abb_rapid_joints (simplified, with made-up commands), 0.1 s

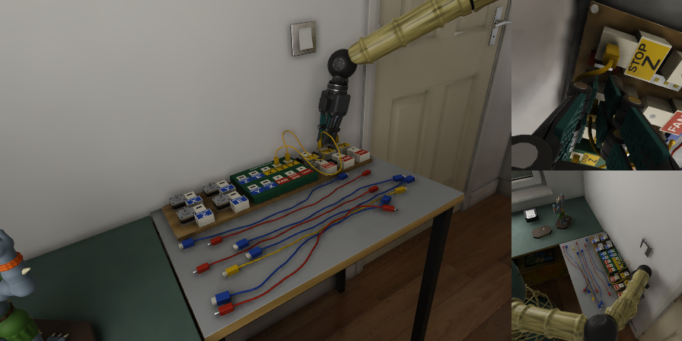R joints 110 43 47 86 -59 -54 -59, 850 -299 784, 6 23 -97, -99 9 -3, 10. Torso joints 551. Base. Camera 182 390 1174, 76 -46 -46, -56 -82 -11
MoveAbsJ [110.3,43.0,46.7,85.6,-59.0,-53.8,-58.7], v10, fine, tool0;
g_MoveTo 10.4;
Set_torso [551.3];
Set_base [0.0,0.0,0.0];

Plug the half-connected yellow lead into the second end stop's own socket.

MoveAbsJ [109.8,42.6,46.4,85.3,-59.2,-53.3,-58.6], v30, fine, tool0;
g_MoveTo 0.0;
Set_base [-0.1,0.0,0.0];
